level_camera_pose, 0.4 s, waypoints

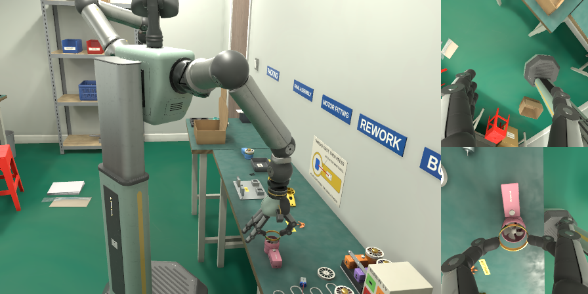R 194 665 969, -1 100 0, -100 -1 -7, 43, tips 0 -33 129, 23 84 143, 0 28 131, -23 89 140. L -389 351 1910, 0 100 0, 71 0 -71, 126, tips 0 76 145, 23 -74 147, 0 -74 147, -23 -74 147. Base. Camera 727, 1 35 94, 100 -4 0
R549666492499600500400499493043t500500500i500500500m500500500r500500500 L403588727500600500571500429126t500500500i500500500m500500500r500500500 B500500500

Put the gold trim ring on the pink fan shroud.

R549672492497600500400497493028t500503499i500505496m500494498r500501499
